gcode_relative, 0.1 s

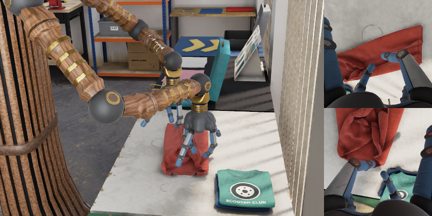R 642 -84 89, 0 0 -100, 87 -49 0, 30, tips 0 -25 179, 146 0 158, 0 25 179, -146 0 158. L 516 158 105, 0 0 -100, -50 87 0, 34, tips 0 27 179, 146 0 158, 0 -27 179, -146 0 157. Base. Camera 716 -1584 911, -13 91 -39, 99 13 -3

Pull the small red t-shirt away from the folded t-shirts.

T1 G91 G1 X0.0 Y0.0 Z0.0 A0.0 B0.0 C0.0 S28.6
T1 M100 (thumb) 0.0 1.7 -0.4
T2 G91 G1 X-0.8 Y-0.9 Z-0.2 A0.0 B0.0 C0.5 S32.5
T2 M100 (thumb) 0.0 -1.0 0.0
T2 M100 (middle) 0.0 1.7 0.0
